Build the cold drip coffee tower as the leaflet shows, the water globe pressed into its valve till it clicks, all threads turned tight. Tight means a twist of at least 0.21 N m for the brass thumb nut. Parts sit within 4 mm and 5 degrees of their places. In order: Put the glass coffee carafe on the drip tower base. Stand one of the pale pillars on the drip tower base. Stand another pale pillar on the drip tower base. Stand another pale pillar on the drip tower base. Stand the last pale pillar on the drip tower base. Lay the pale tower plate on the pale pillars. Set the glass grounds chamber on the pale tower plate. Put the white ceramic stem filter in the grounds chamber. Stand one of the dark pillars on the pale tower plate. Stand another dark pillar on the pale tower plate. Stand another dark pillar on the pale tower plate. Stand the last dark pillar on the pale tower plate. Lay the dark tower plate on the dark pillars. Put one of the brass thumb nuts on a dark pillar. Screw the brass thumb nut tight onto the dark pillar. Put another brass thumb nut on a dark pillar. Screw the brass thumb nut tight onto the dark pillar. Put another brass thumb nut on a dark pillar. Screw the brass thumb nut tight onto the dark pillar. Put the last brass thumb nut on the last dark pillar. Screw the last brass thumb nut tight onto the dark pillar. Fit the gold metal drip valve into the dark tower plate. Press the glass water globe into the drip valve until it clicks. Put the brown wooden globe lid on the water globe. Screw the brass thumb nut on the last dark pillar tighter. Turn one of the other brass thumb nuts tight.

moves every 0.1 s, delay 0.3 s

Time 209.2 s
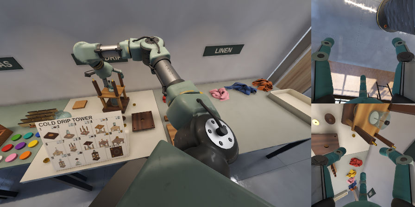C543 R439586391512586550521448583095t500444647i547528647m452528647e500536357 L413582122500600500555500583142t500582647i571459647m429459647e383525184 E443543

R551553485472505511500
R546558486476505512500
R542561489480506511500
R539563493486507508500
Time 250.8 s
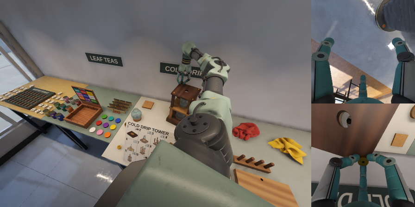C543 R554610422500600499432500574022t500482646i517509646m483510646e569557353 L412582122500600500555500583142t500582647i571459647m429459647e382526183 E443543

R500498498500576500500
R500498498500576500500
R501498498500576500500
R501498498500576500500
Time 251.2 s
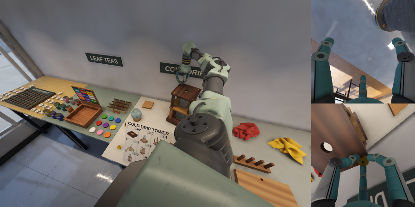C543 R554611422499600500511501599022t500482646i516509646m483510646e569556353 L412582122500600500555500583142t500582647i571459647m429459647e382526183 E443543

R501498498500577500500
R500498498500577499500
R500498498500573499500
R500498498500553500500
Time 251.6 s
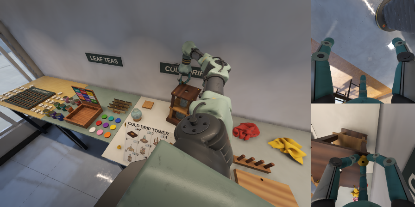C543 R554611422499600500582501557022t500482646i516509646m483510646e570556353 L412582122500600500555500583142t500582647i571459647m429459647e382526183 E443543

Rt500506498i491497496m509493496
Rt500505498i492498497m507494497
hold
hold
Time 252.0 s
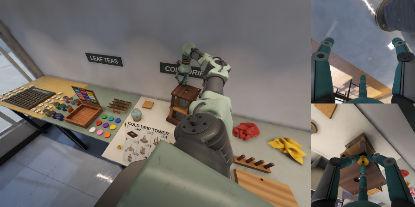C543 R554611422500600500598500482022t500482646i516509646m483510646e570556353 L412582122500600500555500583142t500582647i571459647m429459647e382526183 E443543

Ri493498497
Rt500503499i496499499m504497498
R500498498500499500500t500499500i500499500m501500500
R500498498500498500500t500498500i501501500m499501500
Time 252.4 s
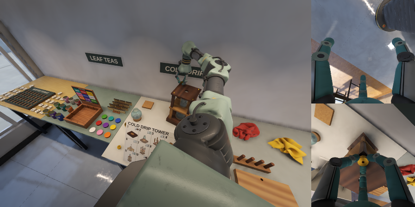C543 R554611422500600500596500472022t500482646i516510646m482510647e570556353 L412582122500600500555500583142t500582647i571459647m429459647e382526183 E443543

Rt500497500i502502500m497501500
R500499498501485500500t500497500i503502500m496502500
R500499498501463500500t500496500i503502500
R501498498500443500500
R501498498500431500500t500498500i502501500
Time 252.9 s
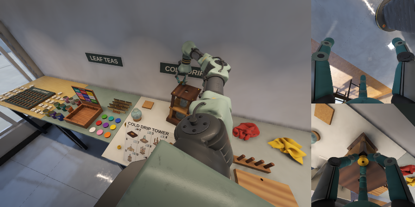C543 R554611422500600500597500474027t500479646i518511646m481511647e570556353 L412582122500600500555500583142t500582647i571459647m429459647e382526183 E443543

R501498498500426500500t500499500
R500499498500424500500t500499500
R500498498500424500500
R500498498500424500500i501500500
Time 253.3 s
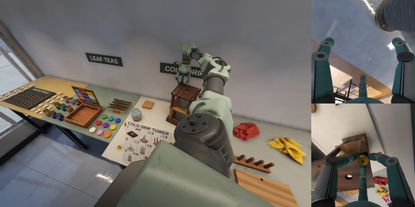C543 R554611422500600500594500534033t500475647i521512646m478512647e570556353 L412582122500600500555500583142t500582647i571459647m429459647e382526183 E443543

R501498498500424500500
R500499498500423500500
R500499498500423500500
R500498498500424500500
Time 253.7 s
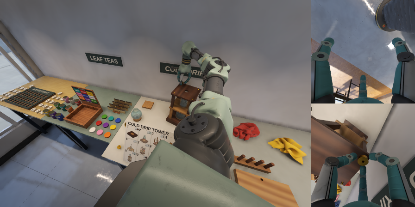C543 R554610422500600500537500593035t500475647i522512647m478512647e569557353 L412582122500600500555500583142t500582647i571459647m429459647e382526183 E443543

R501498499500424500500
R501498498500424500500
R501498498500424500500
R500498498500424500500
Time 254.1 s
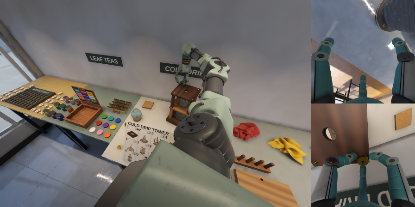C543 R554611422500600499454501589035t500475647i522512647m478512647e569557353 L412582122500600500555500583142t500582647i571459647m429459647e382526183 E443543

R501498498500423500500
R500499498500423500500
R500498498500423500500
R500498498500424500500
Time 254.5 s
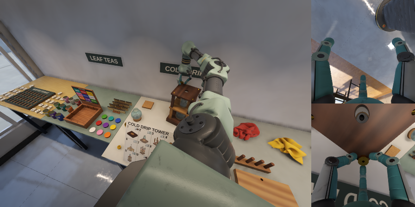C543 R554610422501600499403501525035t500475647i522512647m478512647e569557353 L412582122500600500555500583142t500582647i571459647m429459647e382526183 E443543

R501498498500424500500t500505500i496498500m505497500
R501498498500424500500
R501499498500437500500t500505500i496498500m506497500
R500498498500460500500t500505500i496498500m506497499
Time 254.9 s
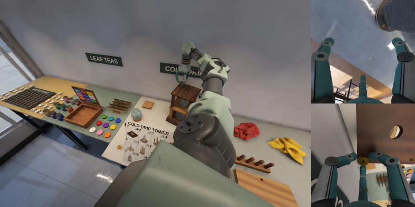C543 R554610422501600500418500443035t500475647i522512647m478512647e569557353 L412582122500600500555500583142t500582647i571459647m429459647e382526183 E443543

Rt500505500i496497500m506497499
Rt500501499i498498499m504499498
R500499498500512500500t500504497i494496496m508496496
R500499498500536501500t500508496i490494494m512494494
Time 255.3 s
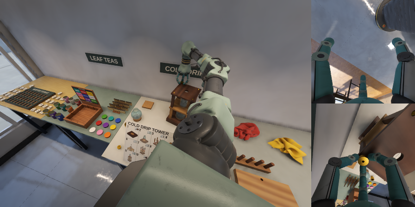C543 R554610422501600500468500405024t500480647i518511647m483509647e569557353 L412582122500600500555500583142t500582647i571459647m429459647e382526183 E443543

R501498498500557501500t500509496i489494494m512494494
R501498498501570500500m511493494
R501498498500574500500
R501498498500576500500i489495495m509492495
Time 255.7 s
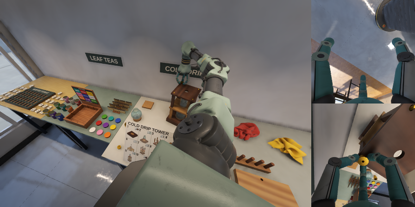C543 R554611422500600500451500413022t500481646i518509646m485510647e569557353 L412582122500600500555500583142t500582647i571459647m429459647e382526183 E443543

R500498498500576500500
R500498498500577500500
R500498498500577500500
R501498497500577500500
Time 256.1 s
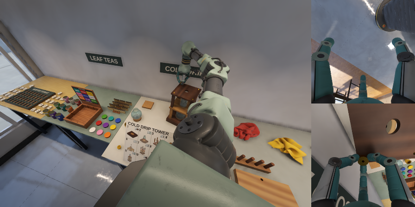C543 R554611422500600500403500476022t500481646i518509646m485509646e569557353 L412582122500600500555500583142t500582647i571459647m429459647e382526183 E443543

R501498497500576500500
R501498498500576500500
R500498498500576500500
R500498498500576500500
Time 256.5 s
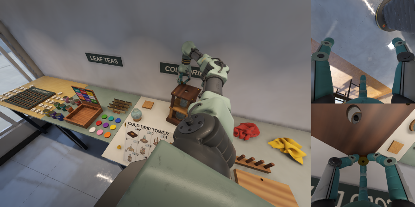C543 R554611422500600499418500557022t500481646i518509646m485509647e569557353 L412582122500600500555500583142t500582647i571459647m429459647e382526183 E443543

R500498498500577500500m509491495
R501498498500577500500
R501498498500577500500
R501498498500576500500
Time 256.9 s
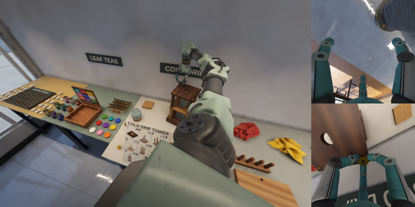C543 R554611422500600499489501599022t500481646i518509646m485509647e569557353 L412582122500600500555500583142t500582647i571459647m429459647e381526183 E443543

R500498498500576500500
R500498498501576500500
R500498498501577500500
R500498498500577500500
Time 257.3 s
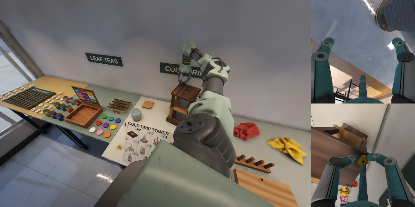C543 R554611422499600500567501574022t500481646i517510646m484509647e569557353 L412582122500600500555500583142t500582647i571459647m429459647e382526183 E443543

R500498498500564500500
R500498498500541500500
hold
hold
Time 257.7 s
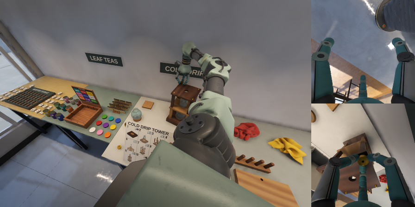C543 R554611422499600500600501498022t500481646i517510646m484509647e570556353 L412582122500600500555500583142t500582647i571459647m429459647e381526183 E443543

hold
hold
R501498498500499500500t500506498i492497497m507493496
R501498498500498500500t500502499i497499499m502498499
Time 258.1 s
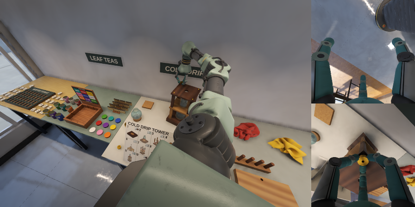C543 R554611422500600500596500473022t500481646i517510646m484509647e570557353 L412582122500600500555500583142t500582647i571459647m429459647e382526183 E443543

Rt500499500i501500500m499500500
R500498498500494500500t500498500i502501500m498501500
R500498498500475500500t500497500i503502500m498502500
R500498498500453500500t500496500i503502500m497502500
R500498498500436500500t500497500i502501500
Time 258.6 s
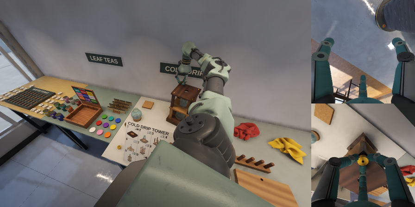C543 R554611422500600500597500474024t500480646i518510646m483509647e570557353 L412582122500600500555500583142t500582647i571459647m429459647e382526183 E443543

R500499498500428500500m496502500
R501499498500426500500t500499500
R501499498500425500500i501501500m498501499
R501498498500424500500
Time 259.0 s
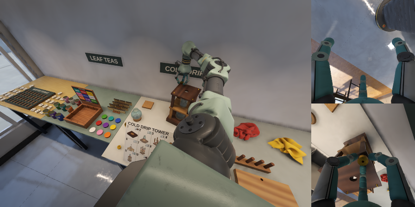C543 R554611422500600500599500514031t500476647i521512646m480511647e570557353 L412582122500600500555500583142t500582647i571459647m429459647e382526183 E443543

R500498498500424500500
R500498498500424500500
R500498498500424501500
R501498498500424501500
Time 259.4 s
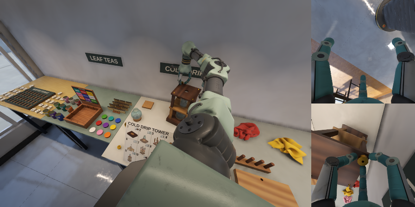C543 R554611422500600500556500583034t500475647i522512646m478512646e569557353 L412582122500600500555500583142t500582647i571459647m429459647e382526183 E443543

R501498498500425500500
R500498498500425500500
R500499498500425500500
R500499498500424500500
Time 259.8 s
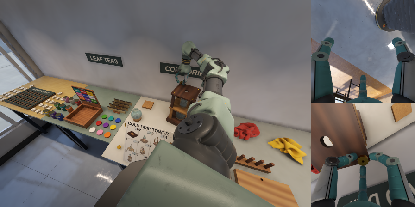C543 R554611422500600499475500597035t500475647i522513646m478512646e569558353 L412582122500600500555500583142t500582647i571459647m429459647e382526183 E443543

R501499498500424500500
R501498498500424500500
R500498498500424500500
R500498497500424500500
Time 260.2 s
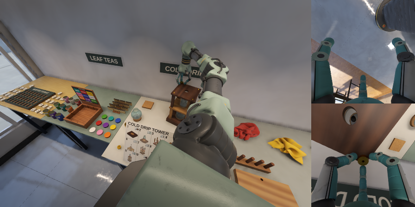C543 R554611422500600499411500546035t500475647i522513646m478512646e569558354 L412582122500600500555500583142t500582647i571459647m429459647e382526183 E443543

R500499497500424500500t500504500i497498500m503499500
R501498498500425500500t500505500i496498500m504498500
R501498498500429500500t500505500i496498500
R500498498500448500500t500505500i496498500m504498500
